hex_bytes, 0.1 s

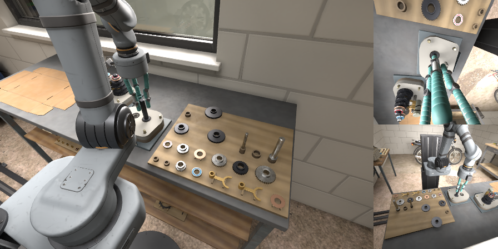R -190 431 553, 0 100 -1, 46 -1 -89, 28. Base. Camera 557, -3 70 71, 100 4 0

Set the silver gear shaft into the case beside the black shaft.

80E80E759800800800A01800800800
